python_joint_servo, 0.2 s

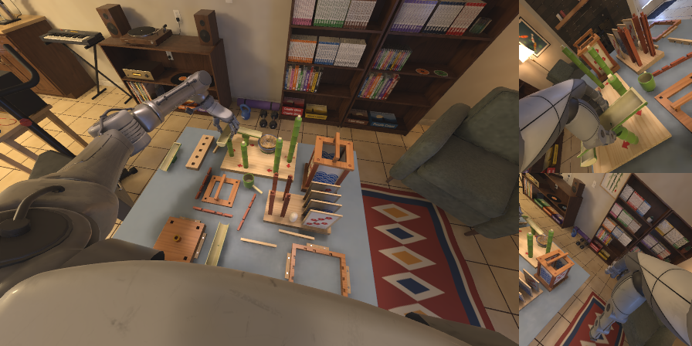R joints 8 93 30 128 96 -86 33, 472 -439 590, 0 0 -100, 99 17 0, 104, tips 9 -10 133, 25 112 135, 6 113 135, -11 113 131. L joints 54 45 -44 61 103 -77 -76, 714 297 194, 2 -3 -100, 1 100 -3, 34, tips 14 -23 134, 25 -73 135, 7 -73 135, -11 -76 131. Torso joints 864. Base. Head 12 55. Camera 126 14 771, 56 12 -82, 21 -98 0
right.servo_j([0.146, 1.619, 0.524, 2.232, 1.680, -1.507, 0.582])
right.gripper.move(0.104)
right.move_thumb(0.009, -0.010, 0.133)
right.move_index(0.025, 0.112, 0.135)
right.move_middle(0.006, 0.113, 0.135)
right.move_ring(-0.011, 0.113, 0.131)
left.servo_j([0.950, 0.784, -0.772, 1.064, 1.798, -1.353, -1.331])
left.gripper.move(0.034)
left.move_thumb(0.014, -0.023, 0.134)
left.move_index(0.025, -0.073, 0.135)
left.move_middle(0.007, -0.073, 0.135)
left.move_ring(-0.011, -0.076, 0.131)
torso.move(0.864)
base.move(0.000, 0.000, 0.000)
head.move(0.208, 0.960)

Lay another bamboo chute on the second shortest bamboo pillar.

right.move_middle(0.007, 0.113, 0.135)
left.servo_j([0.947, 0.777, -0.772, 1.051, 1.795, -1.350, -1.341])
left.gripper.move(0.019)
left.move_thumb(0.015, -0.047, 0.128)
left.move_index(0.024, -0.059, 0.132)
left.move_middle(0.006, -0.065, 0.133)
left.move_ring(-0.011, -0.074, 0.131)
head.move(0.210, 0.960)
